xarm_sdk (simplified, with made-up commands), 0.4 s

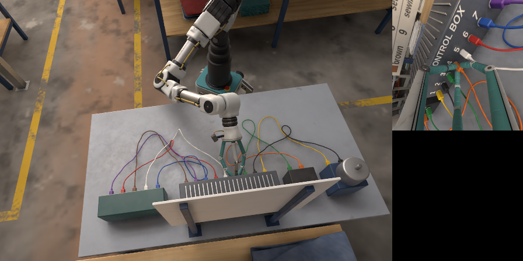R 437 -775 56, 45 -64 -62, -35 50 -79, 10, tips 0 -8 198, 12 6 199, -11 6 199. Base. Camera 506 -1121 1039, -27 40 -87, 88 47 -6
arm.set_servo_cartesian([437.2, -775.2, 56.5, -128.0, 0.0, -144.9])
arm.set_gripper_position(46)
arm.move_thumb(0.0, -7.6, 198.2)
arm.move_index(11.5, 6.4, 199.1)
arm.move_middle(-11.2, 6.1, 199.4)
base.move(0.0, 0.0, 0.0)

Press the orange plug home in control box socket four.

arm.set_servo_cartesian([440.9, -780.3, 58.5, -128.0, 0.0, -144.9])
arm.set_gripper_position(40)
arm.move_thumb(0.0, 6.3, 192.8)
arm.move_index(-10.9, -6.6, 189.6)
arm.move_middle(12.2, -6.6, 188.9)
